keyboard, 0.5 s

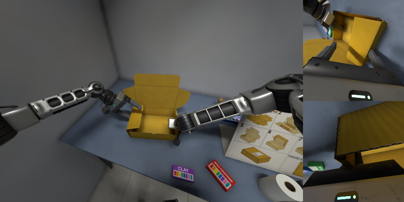R 143 522 325, 4 88 48, -100 0 9, 9. L -97 421 346, 74 67 -5, -67 74 6, 99. Base. Head -4 45. Camera 544, 0 70 71, 100 0 0

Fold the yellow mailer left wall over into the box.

R> x2 L> a2 f25 i1 j7 x38
